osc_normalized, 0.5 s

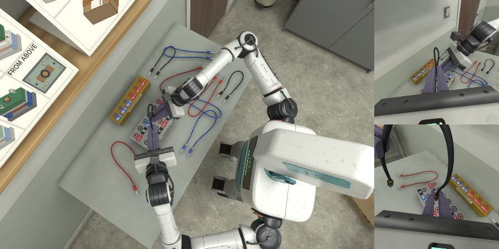R 576 -105 212, 59 40 -70, 51 -86 -6, 12. L 536 -31 350, 38 -77 -50, -90 -45 1, 5. Base. Camera 372 87 1085, 6 -22 -97, -97 -23 0

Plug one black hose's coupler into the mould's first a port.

[0.347, -0.208, -0.284, -0.066, -0.048, -0.212, 1.00, 0.383, -0.057, -0.323, -0.003, -0.011, -0.335, 1.00, 0.000, 0.000, 0.000]
